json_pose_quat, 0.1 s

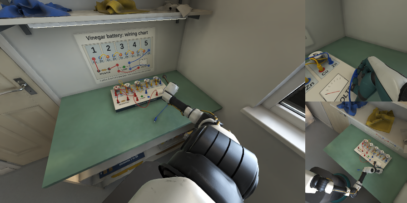R 458 -655 903, 57 -5 -82, -9 -100 0, 2, tips 18 34 107, 18 57 108, 6 45 63, -10 43 56, -22 42 51. Base. Head -45 45. Camera 57 -63 1483, 49 -50 -72, -71 -71 1
{"arm": {"position": [0.458, -0.655, 0.903], "rotation": [0.015, 0.953, -0.044, 0.300], "gripper": 0.002, "thumb": [0.018, 0.034, 0.107], "index": [0.018, 0.057, 0.108], "middle": [0.006, 0.045, 0.063], "ring": [-0.010, 0.043, 0.056], "little": [-0.022, 0.042, 0.051]}, "base": [0.000, 0.000, 0.000], "head": [-0.783, 0.785]}

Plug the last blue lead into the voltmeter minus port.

{"arm": {"position": [0.458, -0.655, 0.910], "rotation": [0.015, 0.953, -0.043, 0.300], "gripper": 0.000, "thumb": [0.018, 0.041, 0.103], "index": [0.019, 0.051, 0.104], "ring": [-0.011, 0.043, 0.056], "little": [-0.021, 0.042, 0.051]}}
